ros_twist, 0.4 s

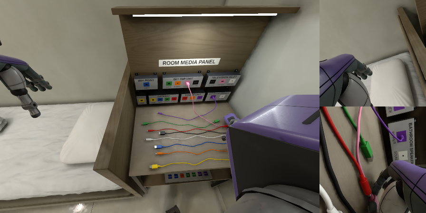R 272 -634 803, -17 -66 -73, 95 -31 6, 4, tips 17 33 106, 20 59 108, 6 44 67, -10 40 59. L 468 153 1187, 0 0 -100, -100 0 0, 96, tips 15 12 123, 21 -106 124, 4 -106 125, -13 -107 122. Base. Head -27 46. Camera 131 -36 1376, 62 -31 -72, -45 -89 0

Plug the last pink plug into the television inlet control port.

right_twist: {linear: {x: 0.001, y: 0.013, z: 0.103}, angular: {x: -0.01, y: 0.03, z: 0.08}}
right_gripper: {position: 0.000}
right_thumb: {thumb_x: 0.000, thumb_y: -0.012, thumb_z: 0.004}
right_index: {index_x: -0.001, index_y: 0.009, index_z: 0.007}
right_middle: {middle_x: 0.000, middle_y: 0.000, middle_z: -0.011}
right_ring: {ring_x: 0.000, ring_y: 0.005, ring_z: -0.008}
left_twist: {linear: {x: 0.000, y: 0.000, z: 0.000}, angular: {x: 0.00, y: 0.00, z: 0.00}}
left_gripper: {position: 0.096}
left_thumb: {thumb_x: 0.000, thumb_y: 0.000, thumb_z: 0.000}
left_index: {index_x: 0.000, index_y: 0.000, index_z: 0.000}
left_middle: {middle_x: 0.000, middle_y: 0.000, middle_z: 0.000}
left_ring: {ring_x: 0.000, ring_y: 0.000, ring_z: 0.000}
cmd_vel: {linear: {x: 0.000, y: 0.000}, angular: {z: 0.000}}
head: {pan: 0.00, tilt: 0.00}
